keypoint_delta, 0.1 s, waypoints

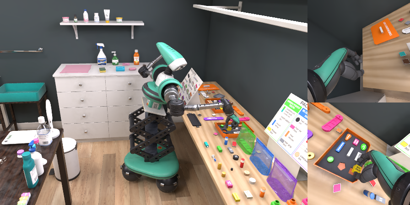R 561 876 1509, -17 98 13, 98 16 13, 21, tips 15 30 124, 24 65 125, 6 66 125, -10 43 56, -22 42 51. L 254 748 2535, 1 100 0, -87 1 -50, 22, tips 15 -29 125, 24 -65 126, 7 -66 125, -10 -40 66, -21 -39 59. Base. Camera 953, 1 42 91, 100 -2 0

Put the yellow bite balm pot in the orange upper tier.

R500508501514501501486497498t501513496i499493498m500493497r500500500l500500500 L500500500496500499504500503t500500500i500500500m500500500r500500499l501500499 B500500500
